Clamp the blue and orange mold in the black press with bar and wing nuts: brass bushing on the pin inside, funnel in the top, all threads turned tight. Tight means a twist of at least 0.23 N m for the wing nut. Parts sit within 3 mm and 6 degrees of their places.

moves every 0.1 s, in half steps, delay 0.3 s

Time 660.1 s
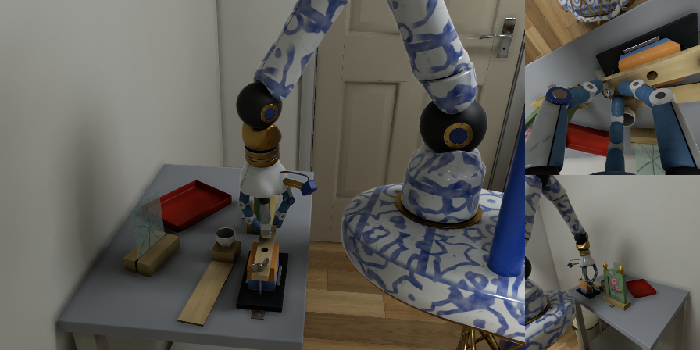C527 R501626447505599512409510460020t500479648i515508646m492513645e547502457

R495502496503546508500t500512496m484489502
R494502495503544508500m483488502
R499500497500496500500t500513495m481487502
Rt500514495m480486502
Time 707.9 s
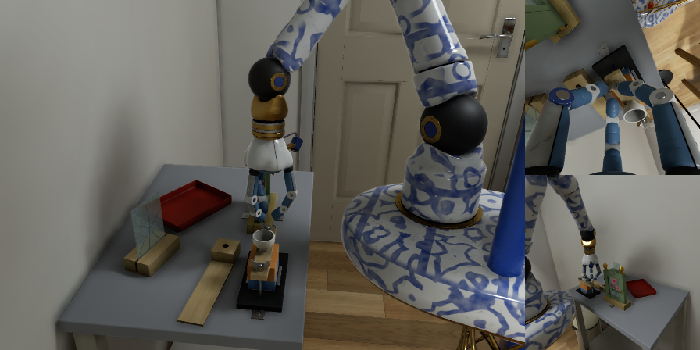C527 R501621451498599486540488409017t500483646i515508646m486508646e556506490

R503514499499546493500
R504510500500564491500
R506504501500580489500
R506500501499590488500
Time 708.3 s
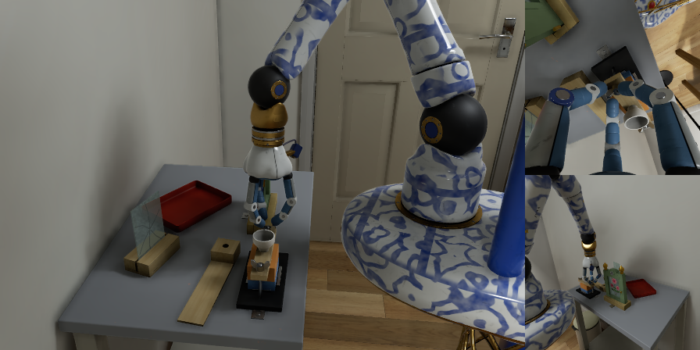C527 R501625451499599486534487407017t500483646i515508646m486508646e553507490

R507500499499594487500
R507500499499596487500i500502501m500498501
R506500496498594486500i499502501
R504500495497594488500
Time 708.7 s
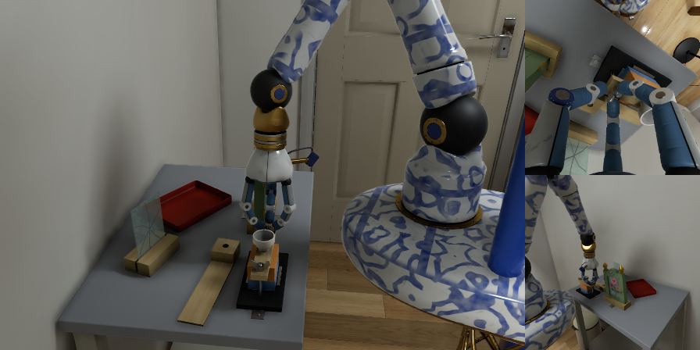C527 R502626451498599486480486403018t500483646i515507646m485510646e553504483

R502500495499584488500m500497500
R502500495500570489500
R502500496500552491500m500497499
R501500498500534496500i499503499
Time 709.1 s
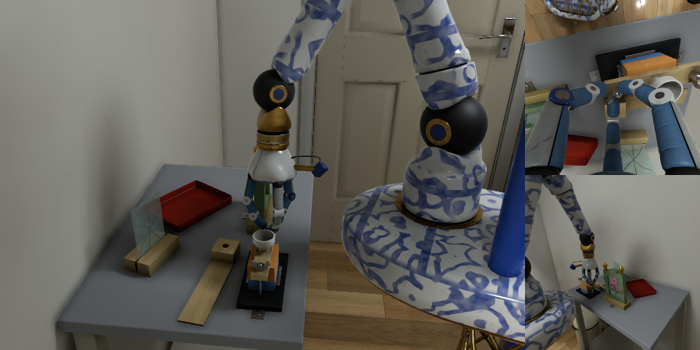C527 R503626450499599486422490438019t500483647i516508647m485510647e554501475

R502500501499518497500
Ri498503499
R500500500i498503500
Ri498503500m500496499
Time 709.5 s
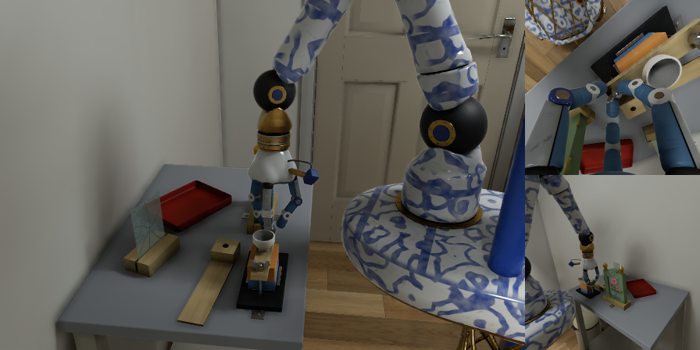C527 R504626449499599486404495473018t500483647i515507647m485509647e554500471

R500500500500498500500
R500500500499488502500i498504500m501496499
R500498500500478504500
R502494501500470504500i498504500
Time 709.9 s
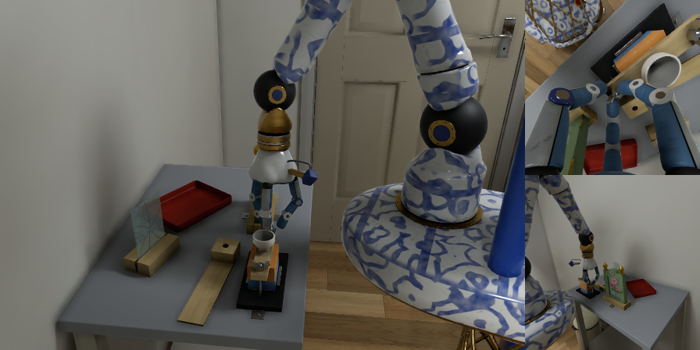C527 R504626449499599486403496476018t500483647i515508646m485509647e554500471

R500488500500470504500
R500480500501478503500
R500472500501484503500i499501500
R498468499500472504500i501498500m502499499
